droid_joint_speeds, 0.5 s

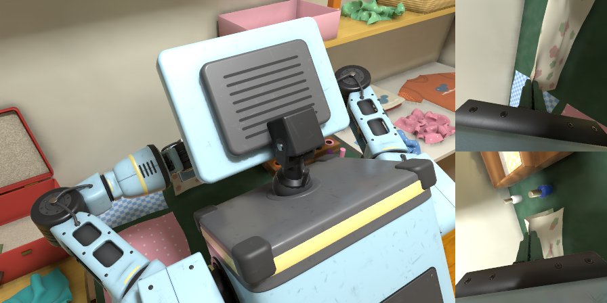R joints 144 26 -109 115 -123 75 8, 577 -81 137, 70 -1 -71, -71 1 -70, 2. L joints 129 33 -93 117 51 -84 -2, 579 102 138, 70 -1 -71, -71 0 -70, 2. Torso joints 320. Base. Camera -147 250 762, 71 -32 -63, -46 -89 -7

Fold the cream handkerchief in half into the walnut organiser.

[0.21, 0.02, 0.05, 0.06, -0.09, 0.08, 0.02, 1.00, 0.19, 0.01, 0.07, 0.06, -0.10, -0.07, 0.01, 1.00, 0.000, 0.000, 0.000, 0.000]
